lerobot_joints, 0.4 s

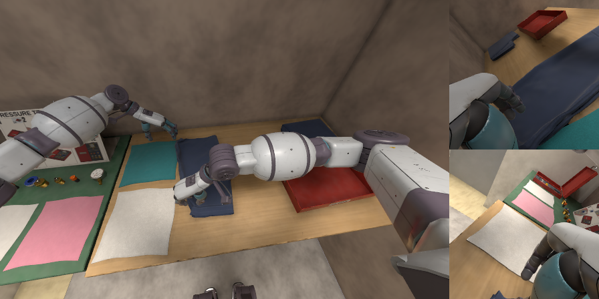R joints 77 38 -90 129 59 -51 3, 391 90 118, 0 5 -100, 2 100 5, 16, tips 21 33 153, 23 84 155, 9 54 93. L joints 78 47 -67 77 108 -71 -70, 742 245 136, 1 -4 -100, 0 100 -4, 100, tips 21 2 153, 30 -118 154, 6 -118 155. Torso joints 526. Base. Camera 157 -9 696, 64 -7 -77, -12 -99 0
{"right_j1.pos": 77.4, "right_j2.pos": 38.1, "right_j3.pos": -90.0, "right_j4.pos": 129.5, "right_j5.pos": 59.5, "right_j6.pos": -51.1, "right_j7.pos": 2.8, "right_grip.pos": 13, "right_thumb_x.pos": 21.4, "right_thumb_y.pos": 32.5, "right_thumb_z.pos": 153.3, "right_index_x.pos": 22.9, "right_index_y.pos": 83.8, "right_index_z.pos": 154.8, "right_middle_x.pos": 8.8, "right_middle_y.pos": 54.1, "right_middle_z.pos": 93.0, "left_j1.pos": 77.7, "left_j2.pos": 46.8, "left_j3.pos": -66.6, "left_j4.pos": 77.3, "left_j5.pos": 107.5, "left_j6.pos": -71.2, "left_j7.pos": -70.2, "left_grip.pos": 84, "left_thumb_x.pos": 21.5, "left_thumb_y.pos": 2.1, "left_thumb_z.pos": 153.3, "left_index_x.pos": 30.2, "left_index_y.pos": -118.4, "left_index_z.pos": 154.3, "left_middle_x.pos": 5.7, "left_middle_y.pos": -118.2, "left_middle_z.pos": 154.7, "t1.pos": 526.0, "forward.pos": 0.0, "left.pos": 0.0, "turn_left.pos": 0.0}

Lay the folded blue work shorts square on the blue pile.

{"right_j1.pos": 79.0, "right_j2.pos": 46.5, "right_j3.pos": -90.0, "right_j4.pos": 132.3, "right_j5.pos": 65.0, "right_j6.pos": -46.6, "right_j7.pos": -3.1, "right_grip.pos": 13, "right_thumb_x.pos": 21.3, "right_thumb_y.pos": 32.0, "right_thumb_z.pos": 153.3, "right_index_x.pos": 22.8, "right_index_y.pos": 83.6, "right_index_z.pos": 154.8, "right_middle_x.pos": 8.5, "right_middle_y.pos": 54.0, "right_middle_z.pos": 92.5, "left_j1.pos": 77.9, "left_j2.pos": 48.7, "left_j3.pos": -66.3, "left_j4.pos": 82.5, "left_j5.pos": 107.3, "left_j6.pos": -70.9, "left_j7.pos": -66.5, "left_grip.pos": 84, "left_thumb_x.pos": 21.6, "left_thumb_y.pos": 1.2, "left_thumb_z.pos": 153.3, "left_index_x.pos": 30.1, "left_index_y.pos": -118.3, "left_index_z.pos": 154.7, "left_middle_x.pos": 5.7, "left_middle_y.pos": -118.4, "left_middle_z.pos": 154.7, "t1.pos": 525.4, "forward.pos": 0.2, "left.pos": 0.0, "turn_left.pos": 0.0}
